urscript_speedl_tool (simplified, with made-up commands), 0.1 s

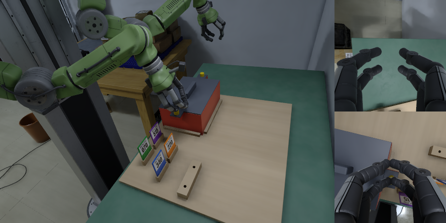R -22 419 573, 39 92 -7, -20 1 -98, 0, tips 18 -6 147, 18 6 147, -18 7 144, -18 -5 145. L 186 378 1060, 38 90 20, 84 -25 -48, 30, tips 18 23 146, 18 -23 147, -18 -23 146, -18 23 147. Base. Camera 565, -10 60 79, 99 16 0

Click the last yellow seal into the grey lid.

right: speedl(in_tool([0.040, 0.009, -0.098, 0.00, 0.00, 0.00]), a=5)
right: rq_move(252)
right: set_thumb([0.000, -0.072, 0.009])
right: set_index([0.000, 0.090, 0.020])
right: set_middle([0.000, 0.079, 0.017])
right: set_ring([0.000, -0.092, 0.017])
left: speedl(in_tool([0.001, 0.005, 0.006, 0.00, 0.00, 0.00]), a=5)
left: rq_move(194)
left: set_thumb([0.000, 0.000, 0.000])
left: set_index([0.000, 0.000, 0.000])
left: set_middle([0.000, 0.000, 0.000])
left: set_ring([0.000, 0.000, 0.000])
set_base([0.000, 0.000, 0.00])
